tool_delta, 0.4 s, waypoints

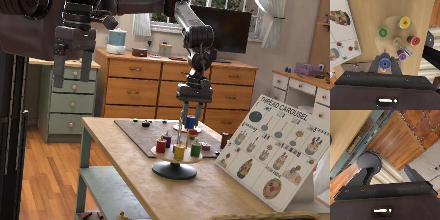R -192 203 1107, -1 100 0, -33 0 -94, 110. L 133 377 1556, -1 100 1, -98 -1 -20, 31. Base. Camera 542, 3 22 98, 99 -13 0

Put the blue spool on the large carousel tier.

R500500500500500500500 L500500514500500500469 B500500500
